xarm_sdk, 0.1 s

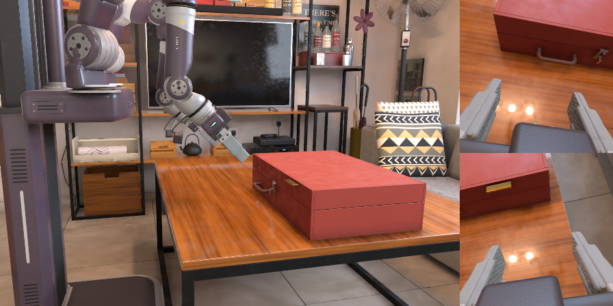R 413 -286 244, 67 1 -74, -1 -100 -1, 80. L 418 109 218, 73 -1 -69, -1 -100 0, 80. Base. Camera 178 -1238 423, 22 96 -18, 98 -22 0
right.set_servo_cartesian([413.4, -286.4, 244.0, -179.0, -42.3, -1.0])
right.set_gripper_position(723)
left.set_servo_cartesian([418.4, 108.5, 218.1, 179.7, -46.7, -0.1])
left.set_gripper_position(722)
base.move(0.0, 0.0, 0.0)

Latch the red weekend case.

right.set_servo_cartesian([413.4, -286.5, 244.0, -179.0, -42.3, -1.0])
left.set_servo_cartesian([411.1, 126.4, 231.5, 180.4, -44.6, -0.3])
base.move(0.1, 0.1, 0.0)
